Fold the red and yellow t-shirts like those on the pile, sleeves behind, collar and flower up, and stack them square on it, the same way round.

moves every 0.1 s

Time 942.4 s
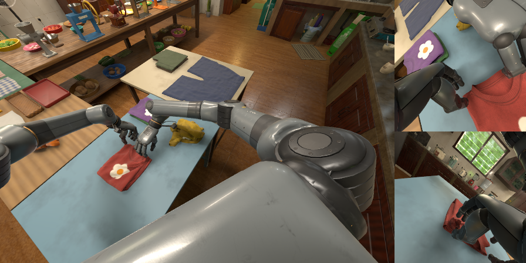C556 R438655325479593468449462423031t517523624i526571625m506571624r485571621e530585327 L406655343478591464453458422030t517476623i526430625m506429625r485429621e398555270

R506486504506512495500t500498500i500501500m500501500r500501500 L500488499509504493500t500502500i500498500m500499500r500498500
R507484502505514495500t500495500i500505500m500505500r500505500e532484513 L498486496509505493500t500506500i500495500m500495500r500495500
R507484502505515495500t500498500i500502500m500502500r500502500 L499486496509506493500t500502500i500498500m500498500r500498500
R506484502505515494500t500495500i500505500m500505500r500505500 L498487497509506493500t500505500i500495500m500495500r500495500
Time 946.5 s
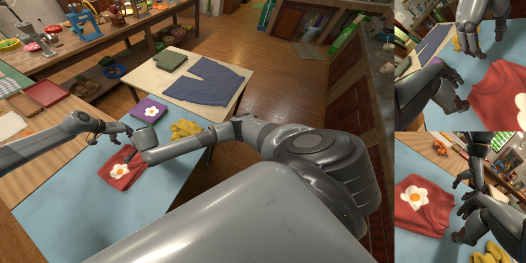C556 R435644322501600497429503570043t517517623i526576625m506577625r485577621e543595321 L404648339491599491427488433042t517483623i526424625m506424625r485423621e385558252

R497505498498516499500 L500503499499501501500
R497505498498516499500 L500503499499501500500
R497505498498516499500 L500503498500501500500
R497505498498516499500 L499503498500501500500
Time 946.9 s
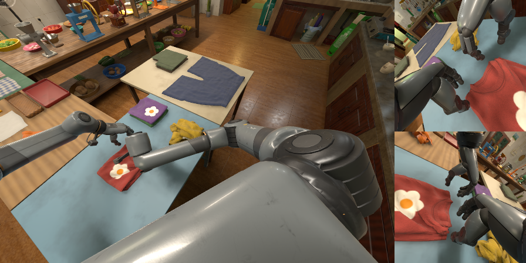C556 R434647321501600493449507586043t517517623i526576625m506577625r485577621e537599316 L404649339490599491426486434042t517483623i526424625m506424625r485423621e386559253

R497505498498516499500 L499503498500501501500
R497506498498516499500 L500503499
R498506498498517499500e485504490 L500503499500501500500
R498505498498517499500 L500504498499501500500
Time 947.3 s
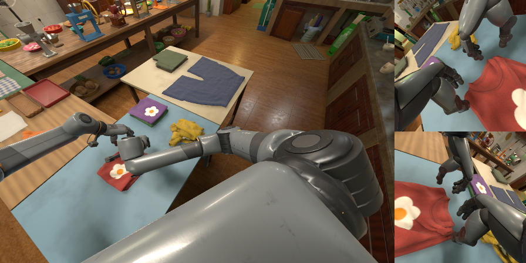C556 R433649320501599489472511595043t517517623i526576625m506577625r485577621e530602312 L403651338489599491425486436042t517483623i526424625m506424625r485423621e386559253

R497505498498516499500 L499504498499501500500
R497506497498516499500 L499503498
R497505497498516499500 L500503498500501501500
R498505498498516499500 L500503498500502501500
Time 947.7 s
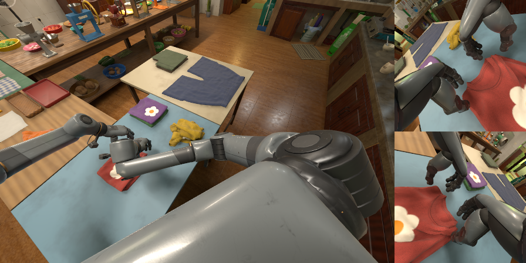C556 R432652319499599486497514599043t517517623i526576625m506577625r485577621e524604306 L403652337488599490424485437042t517483623i526424625m506424625r485423621e386560253

R498505498499515499500 L500503499
R499503499499509499500
hold
hold
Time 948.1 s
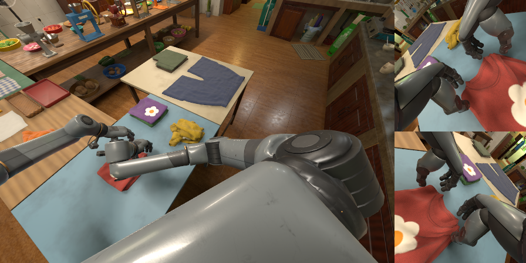C556 R431653319498599484512516598043t517517623i526576625m506577625r485577621e520604303 L403653337488599490423485438042t517483623i526424625m506424625r485423621e387561253

hold
hold
hold
R499500501
hold
